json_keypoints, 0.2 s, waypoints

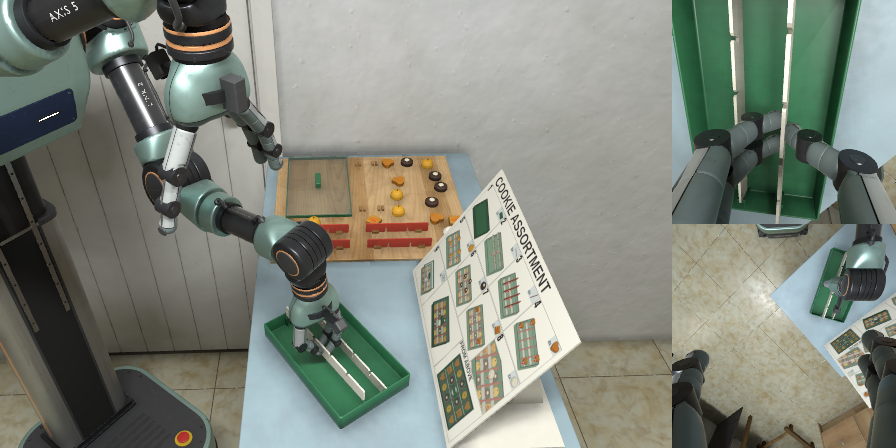R 623 -11 1379, 0 0 -100, 0 100 0, 126, tips 0 -75 146, 12 74 147, -12 74 147. L 599 180 909, 7 7 -99, -30 -95 -9, 0, tips 0 7 144, 12 -7 146, -12 -7 146. Base. Camera 1031 -353 1741, -47 62 -63, 80 60 0
{"right": {"points": [623.7, -11.2, 1498.8, 623.3, -84.4, 1378.9, 623.3, 61.7, 1378.7], "thumb": [0.0, -74.9, 145.6], "index": [11.5, 73.6, 146.7], "middle": [-11.5, 73.6, 146.7]}, "left": {"points": [590.4, 170.6, 1028.2, 595.7, 170.1, 907.9, 601.7, 189.1, 909.7], "thumb": [0.0, 6.9, 144.5], "index": [11.5, -7.0, 146.3], "middle": [-11.5, -7.2, 146.1]}, "base": [0.0, 0.0, 0.000]}

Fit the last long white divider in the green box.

{"right": {"points": [623.9, -10.8, 1498.8, 623.5, -84.1, 1378.9, 623.5, 62.0, 1378.6]}, "left": {"points": [589.2, 171.3, 1025.6, 594.5, 170.7, 905.3, 600.5, 189.7, 907.1], "thumb": [0.0, -12.1, 133.5], "index": [11.5, 11.3, 137.0], "middle": [-11.5, 9.4, 137.9]}, "base": [0.1, 0.1, 0.000]}
